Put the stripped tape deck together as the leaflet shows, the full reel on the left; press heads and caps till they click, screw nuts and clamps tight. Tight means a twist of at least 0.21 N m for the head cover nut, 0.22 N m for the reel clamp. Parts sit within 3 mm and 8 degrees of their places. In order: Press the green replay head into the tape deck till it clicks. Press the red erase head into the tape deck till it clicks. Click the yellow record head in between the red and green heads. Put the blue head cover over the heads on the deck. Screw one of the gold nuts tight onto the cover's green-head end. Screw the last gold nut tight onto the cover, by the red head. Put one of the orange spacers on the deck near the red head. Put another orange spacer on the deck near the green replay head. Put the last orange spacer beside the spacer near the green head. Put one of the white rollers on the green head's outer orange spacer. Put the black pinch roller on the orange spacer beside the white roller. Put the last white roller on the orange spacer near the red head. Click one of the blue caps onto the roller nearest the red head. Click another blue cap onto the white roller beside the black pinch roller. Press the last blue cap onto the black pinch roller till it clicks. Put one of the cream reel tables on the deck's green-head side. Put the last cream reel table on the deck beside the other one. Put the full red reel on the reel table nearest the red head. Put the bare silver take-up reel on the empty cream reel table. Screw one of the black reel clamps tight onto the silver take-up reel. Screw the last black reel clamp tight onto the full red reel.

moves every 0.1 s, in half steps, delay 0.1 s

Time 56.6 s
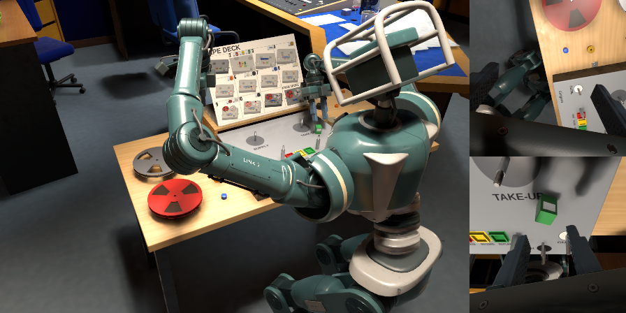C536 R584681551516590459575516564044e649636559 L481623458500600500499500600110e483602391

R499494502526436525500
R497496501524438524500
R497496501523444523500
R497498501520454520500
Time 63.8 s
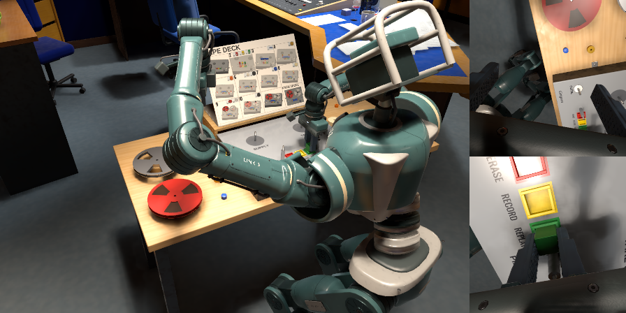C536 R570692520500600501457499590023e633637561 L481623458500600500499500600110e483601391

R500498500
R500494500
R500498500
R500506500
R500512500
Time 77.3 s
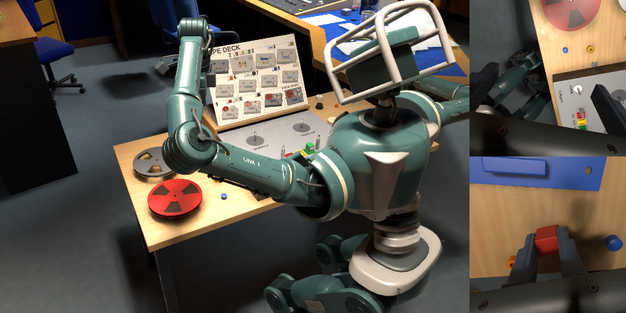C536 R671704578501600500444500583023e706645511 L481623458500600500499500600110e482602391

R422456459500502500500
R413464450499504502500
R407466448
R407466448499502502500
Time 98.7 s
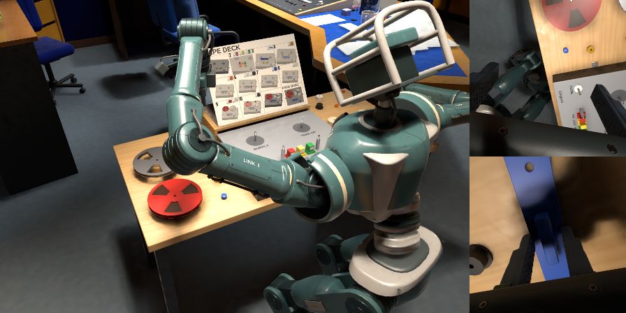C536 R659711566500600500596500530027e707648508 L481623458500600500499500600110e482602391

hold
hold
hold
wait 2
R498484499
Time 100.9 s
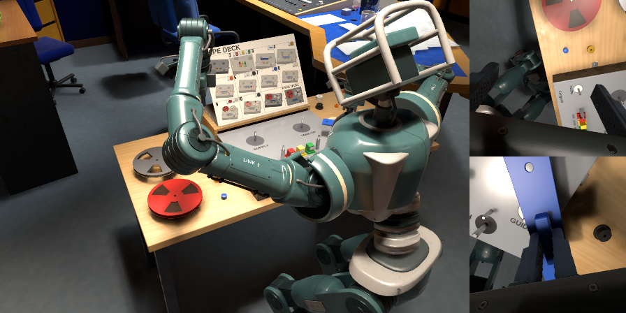C536 R601677536500600500527500596013e671635551 L481623458500600500499500600110e482602391

R407482452499454502500
R405484453500454500500
R406488451500452500500
R407492452499452502500
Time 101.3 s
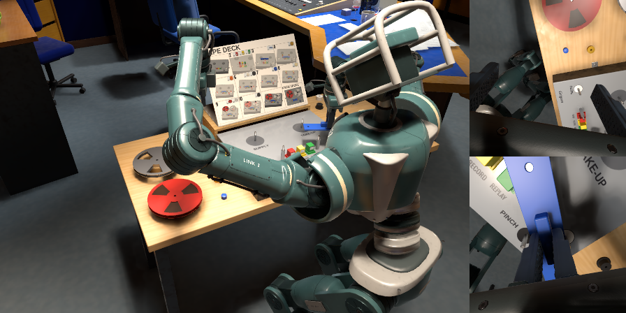C536 R582673526501600501493499600013e646627559 L481623458500600500499500600110e482602391

R411494454499456502500
R423496461499462502500e407486498
R441502471499470502500e431490493
R463512484499482502500
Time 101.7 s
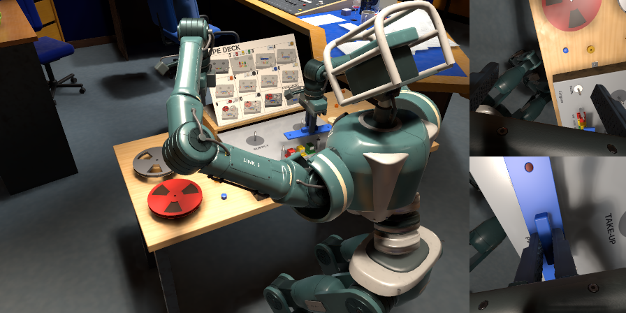C536 R564672517500600500463500593013e625624559 L481623458500600500499500600110e482602391

R482522492500492500500
R493516497
R498506499
hold
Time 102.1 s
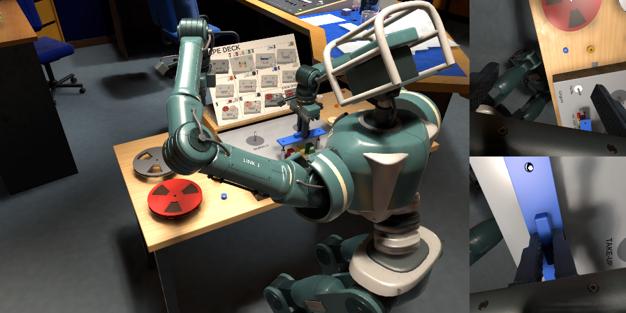C536 R561675515500600500457500590013e622625558 L481623458500600500499500600110e482602391

R502500501
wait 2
R500508500
R503518499
R503520499
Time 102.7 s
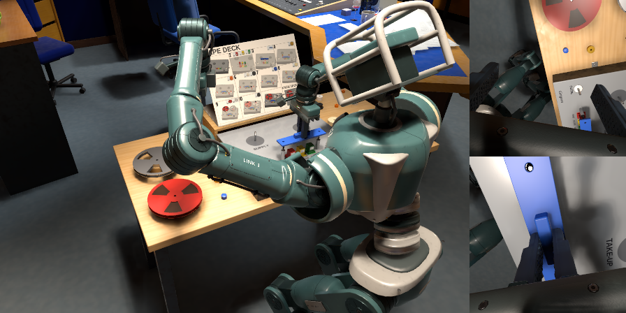C536 R561677515500600500458500591013e622626559 L481623458500600500499500600110e482602391

R500516500
R500510500
R500504500
hold
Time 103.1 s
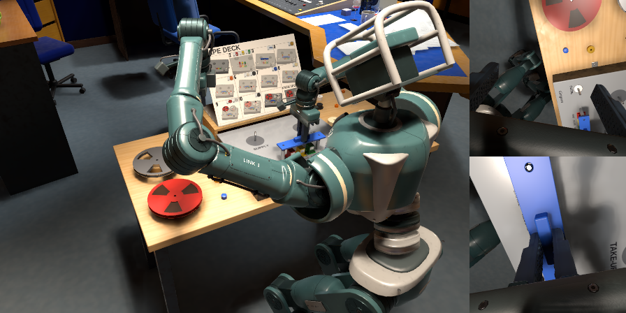C536 R561680515500600500458500591013e622628559 L481623458500600500499500600110e482602391

hold
R500508500
R500516500
R500518500
R500514500
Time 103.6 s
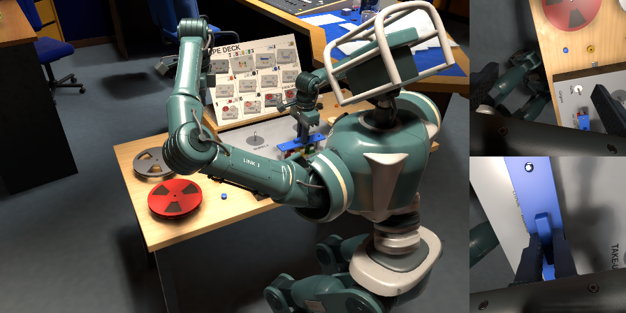C536 R561682515500600500458500591013e622629559 L481623458500600500499500600110e482602391

R500508500
hold
hold
R500502500500498500514
R500502500500498500513
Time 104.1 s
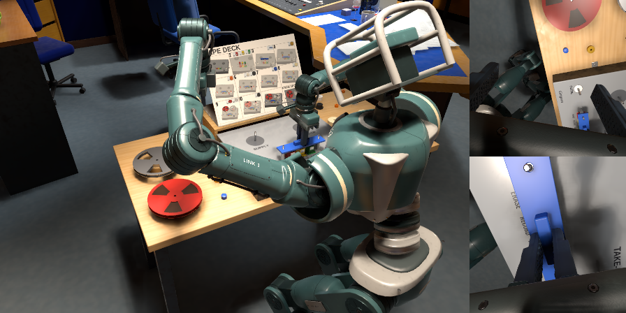C536 R561683515500600500458500591013e622629559 L481623458500600500499500600110e482602391

hold
hold
hold
hold
R500482500 L497512512500500500460
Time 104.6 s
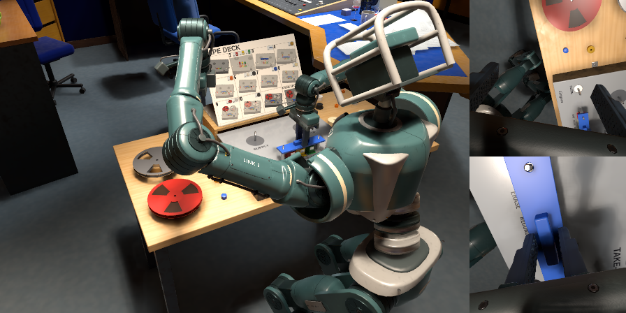C536 R561683515500600500457500590026e622630559 L481623458500600500499500600110e482602391

R503466503500502500500 L495526526500500500460
R513460515499508502500 L492546542500498500460
R529466528500516500500 L490560557500498500460
R549478546500528500500 L487570569500498500460
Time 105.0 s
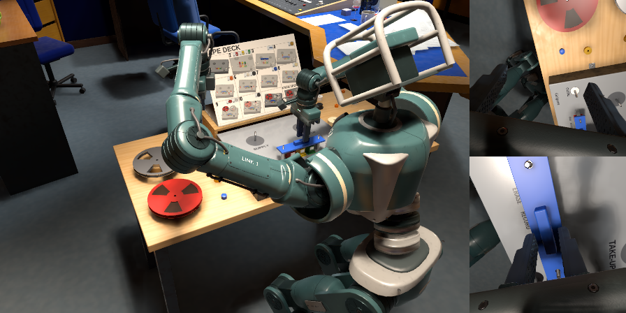C536 R563677517500600500461500592026e627627559 L480630464500600500498500600082e481603396

R566488562500536500500 L485574572500498500468e490504548
R577494572500540500500 L485576572e492506551
R580494575501542498500 L485576572502498501500e491510555
R578494574501544498500 L484576574502496501500
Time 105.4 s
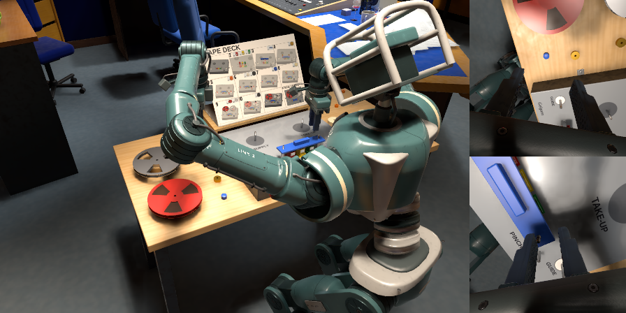C536 R577674531499600500486500599026e650629558 L477645479500600499497501600046e479605408

R578494574500544500500 L484576574
R580494575500542500500 L485576572502498501500
R580494575501542498500 L485576572502498501500
R578494574501542498500 L485576572502498501500
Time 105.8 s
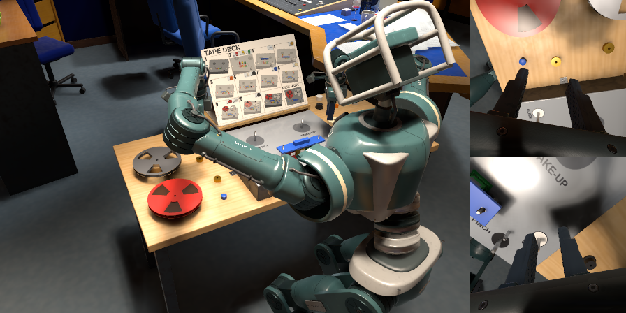C536 R594673547499600500518500598026e670634551 L474661495500600500495500600046e477609422

R578494576501542498500 L486576575502498501500
R576494571501540498500 L486574575502498501500
R568496563501536498500 L484576574502498501500
R552496550500528500500 L484576574502498501500
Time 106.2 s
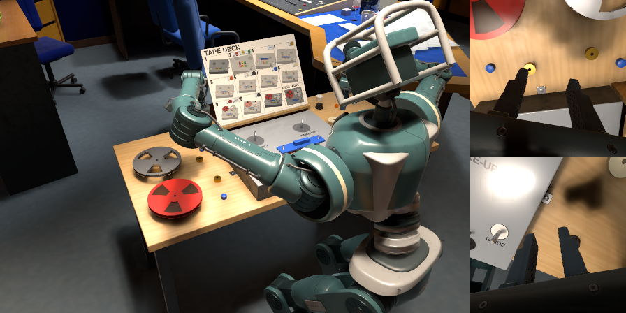C536 R612671563500600500549500587026e681638544 L470680512500600500493500600046e479618438

R535498535500520500500 L485574572502498501500
R517500516 L486572570502496501500
R505500504 L487568564
L491554544
